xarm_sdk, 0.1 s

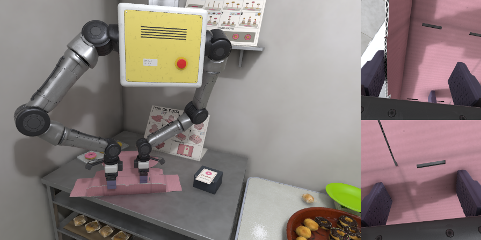R 148 65 15, 0 0 -100, -100 1 0, 91. L 39 210 72, 4 0 -100, 100 0 4, 86. Base. Camera -911 87 722, 92 -18 -34, -17 -98 5
right.set_servo_cartesian([148.1, 65.1, 14.7, -180.0, 0.1, -90.6])
right.set_gripper_position(822)
left.set_servo_cartesian([39.4, 210.2, 72.3, 177.9, 0.1, 89.8])
left.set_gripper_position(777)
base.move(0.0, 0.0, 0.0)

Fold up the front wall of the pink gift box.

right.set_servo_cartesian([144.2, 61.3, 3.9, -180.0, 0.0, -89.9])
right.set_gripper_position(823)
left.set_servo_cartesian([62.9, 209.8, 67.3, 177.0, -0.2, 89.8])
left.set_gripper_position(469)
